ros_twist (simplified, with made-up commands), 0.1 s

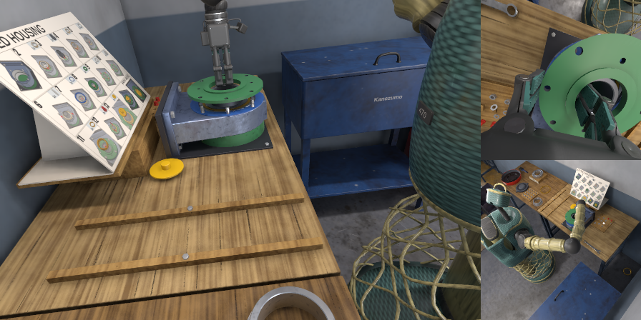R 650 -287 999, -1 5 -100, -20 98 6, 68. Base. Camera 481 559 1266, 14 -82 -55, -99 -11 -9

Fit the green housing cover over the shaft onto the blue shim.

twist: {linear: {x: 0.000, y: 0.000, z: 0.000}, angular: {x: 0.00, y: 0.00, z: 0.00}}
gripper: {position: 0.058}
cmd_vel: {linear: {x: 0.000, y: 0.000}, angular: {z: 0.00}}
